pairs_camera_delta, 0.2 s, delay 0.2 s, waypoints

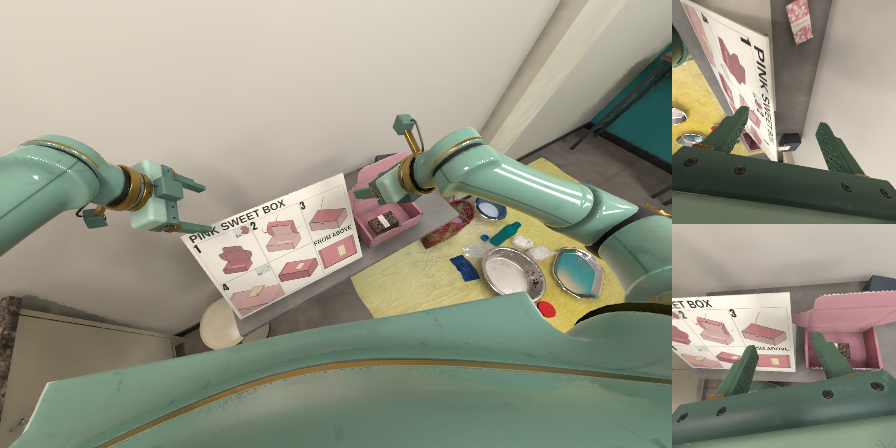R 80 -86 496, -42 -2 91, 76 -55 34, 68. L -289 -34 479, 28 14 95, -27 -94 22, 85. Base. Head -10 58. Camera 1528, 0 -53 -85

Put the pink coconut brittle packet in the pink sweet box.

R: position x=+0 y=-1 z=+2 rotation rx=-0.1 ry=-0.1 rz=-0.1 | L: position x=+0 y=-1 z=+2 rotation rx=+0.0 ry=-0.4 rz=+0.2 | base forward=+14 left=+42 turn_left=-4.7 | head pan=+0.1 tilt=+0.0
